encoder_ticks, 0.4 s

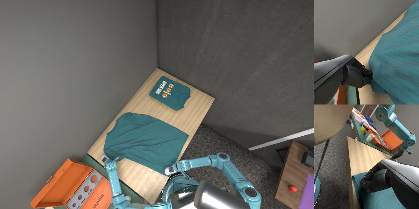R joints 53 5 -85 104 47 -63 -2, 270 144 29, 0 0 -100, -8 100 0, 0, tips 14 44 124, 21 52 126, 4 48 125. L joints 5 51 12 86 24 -67 46, 432 625 25, 0 0 -100, -61 -79 0, 0, tips 11 -44 124, 23 -51 126, 4 -48 125. Torso joints 290. Base. Camera 246 220 1385, 42 -4 -91, -14 -99 -2
2646,2104,1086,3229,2581,1331,2024,0,14,44,124,21,52,126,4,48,125,2103,2625,2185,3026,2325,1290,2576,0,11,-44,124,23,-51,126,4,-48,125,290,0,0,2048

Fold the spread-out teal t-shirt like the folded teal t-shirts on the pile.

2699,2076,1079,3180,2737,1336,1844,0,16,55,119,21,42,122,4,45,123,2088,2639,2206,3036,2343,1281,2568,0,21,-83,99,17,-21,109,5,-36,118,290,0,0,2048
